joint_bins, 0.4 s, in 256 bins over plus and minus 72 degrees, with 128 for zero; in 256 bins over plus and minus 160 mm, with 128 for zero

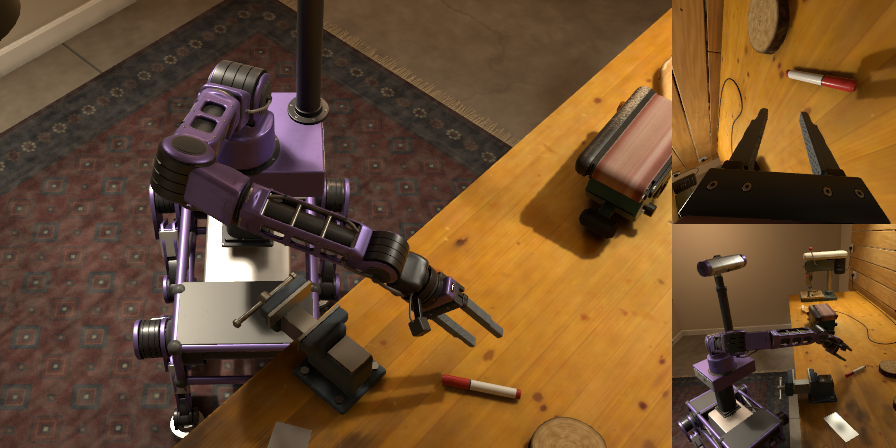R joints -161 -67 -99 94 -60 33 -99, 536 417 89, 18 72 -67, -16 -65 -74, 47. Torso joints 61. Camera 1358 86 1404, -63 6 -78, 4 100 4

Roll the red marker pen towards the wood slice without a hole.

130 132 132 129 131 131 130 254 128
